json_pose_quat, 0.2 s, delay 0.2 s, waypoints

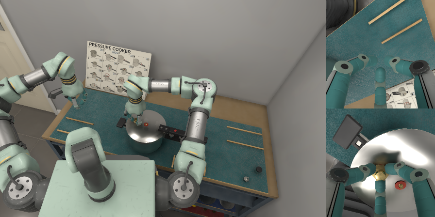R 453 -55 167, 0 1 -100, -12 -99 -1, 17, tips 0 -17 146, 14 8 146, -15 8 146. L 498 222 227, 0 0 -100, 30 95 0, 13, tips 0 15 147, 12 -7 146, -13 -8 147. Base. Camera -151 -113 976, 64 -7 -76, -3 -100 7
{"right": {"position": [0.453, -0.055, 0.167], "rotation": [0.004, -0.998, 0.059, 0.000], "gripper": 0.017, "thumb": [0.000, -0.017, 0.146], "index": [0.014, 0.008, 0.146], "middle": [-0.015, 0.008, 0.146]}, "left": {"position": [0.498, 0.222, 0.227], "rotation": [0.000, -0.151, -0.988, 0.001], "gripper": 0.013, "thumb": [0.000, 0.015, 0.147], "index": [0.012, -0.007, 0.146], "middle": [-0.013, -0.008, 0.147]}, "base": [0.000, 0.000, 0.000]}

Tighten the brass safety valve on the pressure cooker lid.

{"right": {"position": [0.453, -0.055, 0.168], "rotation": [0.001, -0.832, 0.554, 0.002], "gripper": 0.002, "thumb": [0.000, 0.002, 0.136], "index": [-0.010, -0.006, 0.130], "middle": [0.009, -0.007, 0.130]}, "left": {"rotation": [-0.001, -0.151, -0.989, -0.001]}}
